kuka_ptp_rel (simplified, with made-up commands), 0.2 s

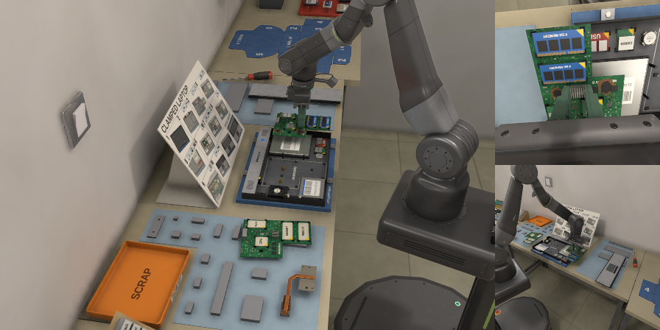R joints 9 38 93 0 50 -29, 507 -136 872, -1 1 -100, -33 94 1, 20. Torso joints 416. Base. Camera -28 1139 1744, 40 -69 -60, -87 -48 -2

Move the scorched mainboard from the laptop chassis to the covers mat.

PTP_REL {A1 4.55, A2 2.68, A3 -5.13, A4 -0.03, A5 2.46, A6 -4.53}
GRIP(0.2)
